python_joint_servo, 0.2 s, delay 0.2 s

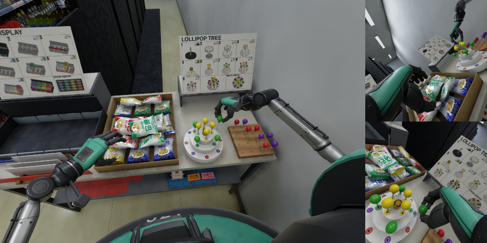R joints 6 47 -13 101 57 -55 0, 475 -279 163, -1 17 -99, 96 29 4, 17, tips 14 31 124, 24 65 126, 6 62 124, -10 43 55, -22 41 51. L joints -26 23 4 121 76 -39 -58, 388 161 187, 43 -36 -82, -62 54 -57, 64, tips 15 -7 124, 21 -86 125, 4 -86 125, -12 -87 121, -27 -89 109. Torso joints 428. Base. Camera 77 -16 676, 62 -13 -77, -21 -98 0
right.servo_j([0.106, 0.817, -0.221, 1.758, 0.991, -0.958, -0.006])
right.gripper.move(0.017)
right.move_thumb(0.014, 0.031, 0.124)
right.move_index(0.024, 0.065, 0.126)
right.move_middle(0.006, 0.062, 0.124)
right.move_ring(-0.010, 0.043, 0.055)
right.move_little(-0.022, 0.041, 0.051)
left.servo_j([-0.448, 0.396, 0.068, 2.108, 1.318, -0.679, -1.017])
left.gripper.move(0.064)
left.move_thumb(0.015, -0.007, 0.124)
left.move_index(0.021, -0.086, 0.125)
left.move_middle(0.004, -0.086, 0.125)
left.move_ring(-0.012, -0.087, 0.121)
left.move_little(-0.027, -0.089, 0.109)
torso.move(0.428)
base.move(0.000, 0.000, 0.000)

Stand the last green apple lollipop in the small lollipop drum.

right.servo_j([0.120, 0.792, -0.243, 1.757, 0.951, -0.948, 0.011])
right.gripper.move(0.003)
right.move_thumb(0.017, 0.043, 0.120)
right.move_index(0.023, 0.056, 0.123)
right.move_middle(0.006, 0.059, 0.123)
right.move_ring(-0.011, 0.044, 0.055)
right.move_little(-0.021, 0.042, 0.051)
left.gripper.move(0.063)
left.move_thumb(0.016, -0.008, 0.124)
left.move_index(0.021, -0.087, 0.125)
left.move_middle(0.003, -0.086, 0.125)
